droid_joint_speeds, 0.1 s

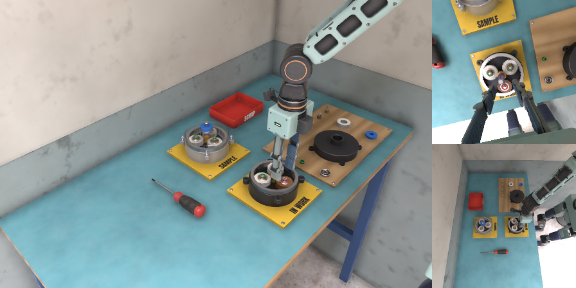R joints 12 31 28 112 -22 41 29, 471 86 963, 0 0 -100, 0 -100 0, 46. Torso joints 417. Base. Camera 83 720 1583, 56 -57 -60, -72 -70 -1

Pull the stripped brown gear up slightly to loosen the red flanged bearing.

[-0.02, 0.03, -0.02, 0.00, -0.02, -0.03, 0.02, 0.67, 0.000, 0.000, 0.000, 0.00]
